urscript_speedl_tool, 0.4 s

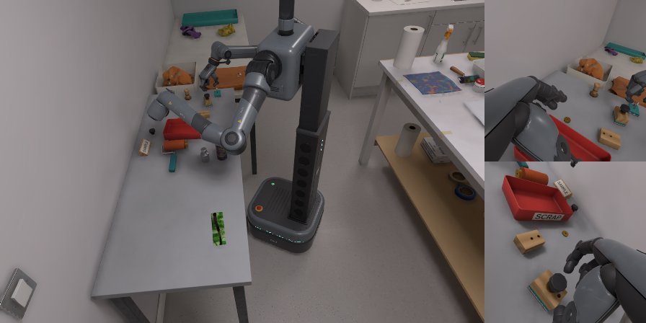R -240 896 1544, 2 100 1, -82 3 -57, 29, tips 17 15 108, 27 78 109, 6 44 75, -13 40 66. L -366 810 1223, 49 67 55, 75 0 -66, 96, tips 17 13 122, 29 -106 123, 6 -107 125, -18 -107 121. Base. Camera 1873, -4 69 72, 100 6 0

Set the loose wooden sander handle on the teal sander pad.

speedl(in_tool([0.061, 0.086, -0.002, -0.02, -0.03, -0.73]), a=5) # right
rq_move(177) # right
set_thumb([0.000, 0.000, 0.000]) # right
set_index([0.000, 0.000, 0.000]) # right
set_middle([0.000, 0.000, 0.000]) # right
set_ring([0.000, 0.000, 0.000]) # right
speedl(in_tool([0.000, 0.000, 0.000, 0.00, 0.00, 0.00]), a=5) # left
rq_move(0) # left
set_thumb([0.000, 0.000, 0.000]) # left
set_index([0.000, 0.000, 0.000]) # left
set_middle([0.000, 0.000, 0.000]) # left
set_ring([0.000, 0.000, 0.000]) # left
set_base([0.000, 0.000, 0.000])
